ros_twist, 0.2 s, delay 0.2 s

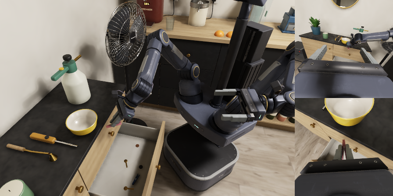R 642 -41 461, 63 -14 -76, -19 -98 3, 11. L 336 266 679, 82 -57 -7, -56 -82 5, 110. Camera 797 553 1110, -38 -66 -64, -87 50 0

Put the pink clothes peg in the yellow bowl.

right_twist: {linear: {x: 0.110, y: -0.087, z: 0.162}, angular: {x: 0.06, y: 0.11, z: 0.22}}
right_gripper: {position: 0.000}
left_twist: {linear: {x: 0.000, y: 0.000, z: 0.000}, angular: {x: 0.00, y: 0.00, z: 0.00}}
left_gripper: {position: 0.110}
